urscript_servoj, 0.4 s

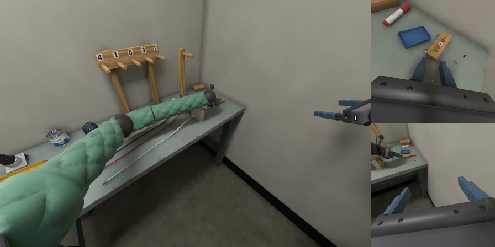R joints 3 49 28 127 -114 73 -15, 661 -532 264, 85 27 -46, 40 -89 22, 110. L joints 68 16 -75 78 29 -53 -131, 1016 -114 49, 75 -29 -60, -36 -93 0, 30. Torso joints 609. Camera 146 4 576, 75 8 -65, 11 -99 0
servoj([0.0593, 0.8489, 0.4842, 2.2225, -1.9939, 1.2681, -0.2534]) # right
rq_move(0) # right
servoj([1.1832, 0.2814, -1.3129, 1.3658, 0.5122, -0.9229, -2.2781]) # left
rq_move(184) # left
set_torso([0.609])

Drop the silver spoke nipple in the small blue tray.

servoj([1.1578, 0.2336, -1.2945, 1.4140, 0.3062, -1.2008, -1.9963]) # left
